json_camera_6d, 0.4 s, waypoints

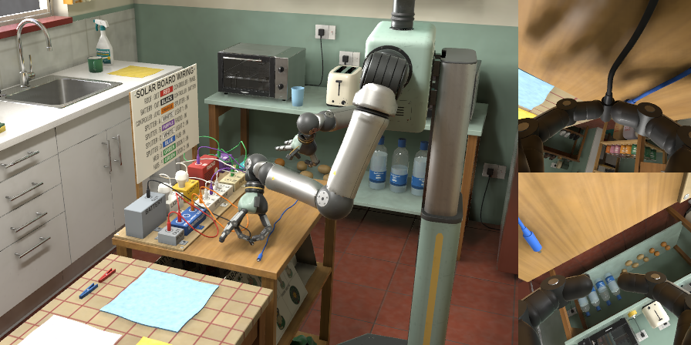R 163 -44 2362, -2 53 85, -78 -54 32, 20, tips 0 -19 129, 23 103 129, 0 19 130, -23 95 135. L -28 209 1918, -9 98 -17, 97 13 23, 6, tips 0 15 129, 23 -82 143, 0 -9 131, -23 -90 139. Base. Camera 947, 1 -93 -37
{"right": {"position": [0.163, -0.044, 2.362], "rotation": [-0.629, 0.653, -0.422, -0.777, -0.542, 0.320], "gripper": 0.020, "thumb": [0.000, -0.019, 0.129], "index": [0.023, 0.103, 0.129], "middle": [0.000, 0.019, 0.130], "ring": [-0.023, 0.095, 0.135]}, "left": {"position": [-0.028, 0.209, 1.918], "rotation": [-0.243, 0.144, 0.959, 0.966, 0.125, 0.226], "gripper": 0.006, "thumb": [0.000, 0.015, 0.129], "index": [0.023, -0.082, 0.143], "middle": [0.000, -0.009, 0.131], "ring": [-0.023, -0.090, 0.139]}, "base": [0.000, 0.000, 0.000]}

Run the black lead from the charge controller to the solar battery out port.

{"right": {"position": [0.163, -0.044, 2.362], "rotation": [-0.629, 0.653, -0.422, -0.777, -0.542, 0.320], "gripper": 0.020, "thumb": [0.000, -0.020, 0.129], "index": [0.023, 0.102, 0.129], "middle": [0.000, 0.019, 0.130], "ring": [-0.023, 0.100, 0.131]}, "left": {"position": [-0.037, 0.190, 1.918], "rotation": [-0.334, 0.005, 0.943, 0.933, 0.143, 0.330], "gripper": 0.000, "thumb": [0.000, 0.009, 0.126], "index": [0.023, -0.078, 0.145], "middle": [0.000, 0.001, 0.126], "ring": [-0.023, -0.085, 0.142]}, "base": [0.000, 0.000, 0.000]}
